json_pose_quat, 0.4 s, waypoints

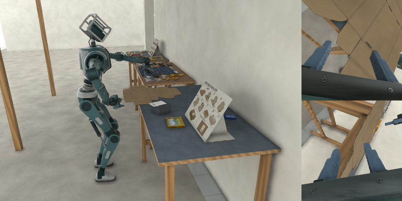R 231 -240 840, 56 73 -38, -19 56 80, 46. L 539 233 913, -2 -72 -70, -81 -40 43, 76. Base. Camera 172 -2210 1567, 14 93 -34, 99 -16 -2
{"right": {"position": [0.231, -0.240, 0.840], "rotation": [0.307, 0.058, 0.829, 0.464], "gripper": 0.046}, "left": {"position": [0.539, 0.233, 0.913], "rotation": [0.350, 0.818, -0.424, 0.168], "gripper": 0.076}, "base": [0.000, 0.000, 0.000]}

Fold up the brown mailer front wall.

{"right": {"position": [0.220, -0.182, 0.828], "rotation": [0.269, 0.191, 0.732, 0.596]}, "left": {"position": [0.553, 0.227, 0.916], "rotation": [0.449, 0.809, -0.330, 0.189]}}
